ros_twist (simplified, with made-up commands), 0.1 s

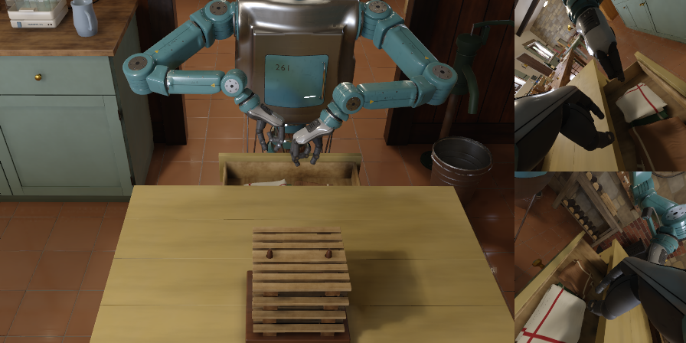R 392 -83 861, 20 0 -98, 18 98 4, 8, tips 15 30 124, 15 63 125, 6 44 74. L 467 13 864, 7 0 -100, -23 97 -1, 17, tips 15 -24 124, 16 -69 125, 6 -44 74. Base. Camera 1661 -129 1779, -78 0 -62, 0 100 0

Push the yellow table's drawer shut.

right_twist: {linear: {x: 0.000, y: 0.000, z: 0.000}, angular: {x: 0.00, y: 0.00, z: 0.00}}
right_gripper: {position: 0.010}
right_thumb: {thumb_x: 0.000, thumb_y: 0.000, thumb_z: 0.000}
right_index: {index_x: 0.000, index_y: 0.000, index_z: 0.000}
right_middle: {middle_x: 0.000, middle_y: 0.000, middle_z: 0.000}
left_twist: {linear: {x: 0.001, y: 0.002, z: 0.004}, angular: {x: 0.00, y: 0.00, z: 0.00}}
left_gripper: {position: 0.017}
left_thumb: {thumb_x: 0.000, thumb_y: 0.000, thumb_z: 0.000}
left_index: {index_x: 0.000, index_y: 0.000, index_z: 0.000}
left_middle: {middle_x: 0.000, middle_y: 0.000, middle_z: 0.000}
cmd_vel: {linear: {x: 0.000, y: 0.000}, angular: {z: 0.00}}
